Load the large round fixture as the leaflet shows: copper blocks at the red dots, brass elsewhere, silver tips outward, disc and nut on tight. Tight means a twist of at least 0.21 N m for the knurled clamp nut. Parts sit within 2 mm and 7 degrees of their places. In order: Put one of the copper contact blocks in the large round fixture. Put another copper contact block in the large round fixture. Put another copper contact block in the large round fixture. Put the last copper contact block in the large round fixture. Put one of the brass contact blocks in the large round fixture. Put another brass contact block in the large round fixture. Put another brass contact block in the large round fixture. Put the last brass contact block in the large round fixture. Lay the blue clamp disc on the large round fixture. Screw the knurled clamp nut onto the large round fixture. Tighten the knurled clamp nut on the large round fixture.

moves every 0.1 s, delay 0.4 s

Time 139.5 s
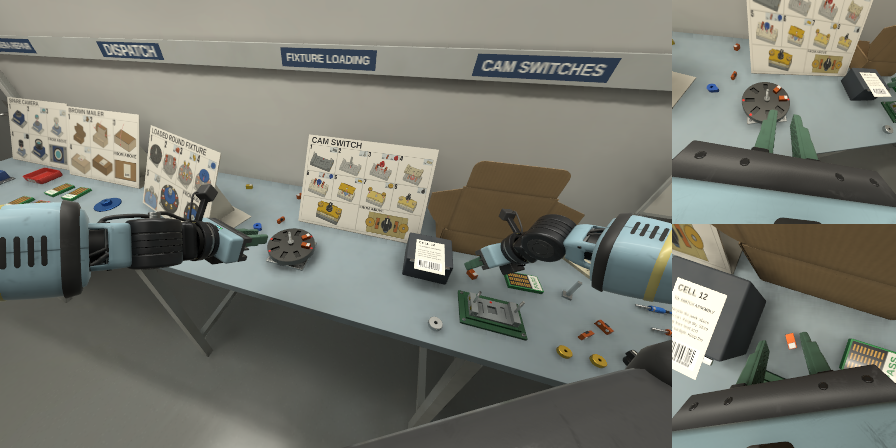C540 R596629362487588546597500526044e636555273 L455597355545557569584500446020e379534269 E488540

R502501504500500499483
R503503508
R502511508501499500500
R502518506
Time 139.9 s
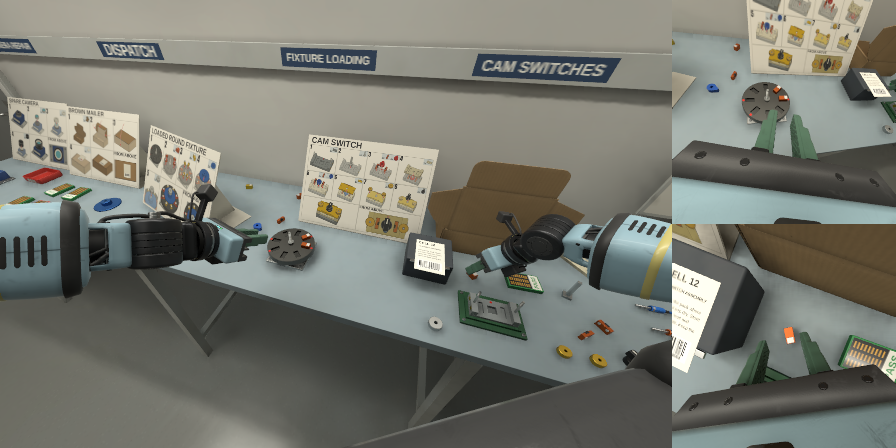C540 R596631361487590542596501529044e636555273 L455597355545557569584500446020e379534269 E488540

R501517502
R500511501e497500505
R501506500
hold
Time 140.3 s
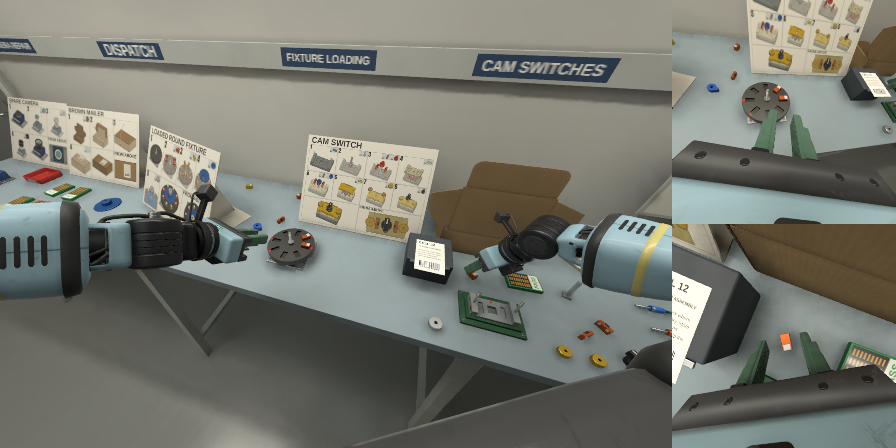C540 R597634364487590542595500530044e634556275 L455597355545557569584500446020e380534269 E488540

R500501499
R499500499500500500473
hold
hold
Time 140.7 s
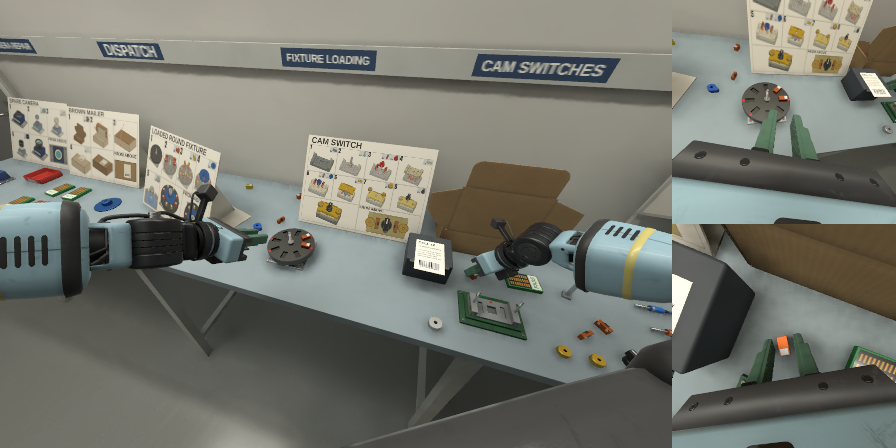C540 R597639364487590542595500530027e633557277 L455598355545557569584500446020e380534269 E488540

R501500500
hold
hold
hold
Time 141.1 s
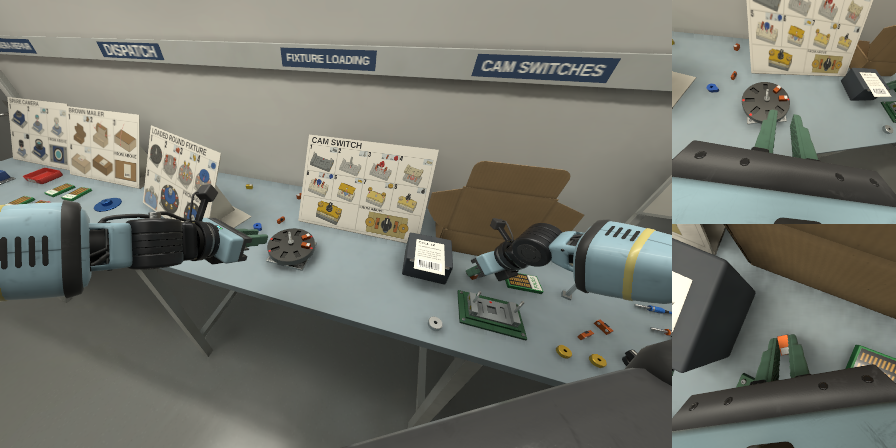C540 R597639364487590542595500530013e633557277 L455598355545557569584500446020e380534269 E488540

R500493501
R500486500500501500500
R502480499501505500500
R503477498502510500500
R504475494503514501500
R504474490504515501500
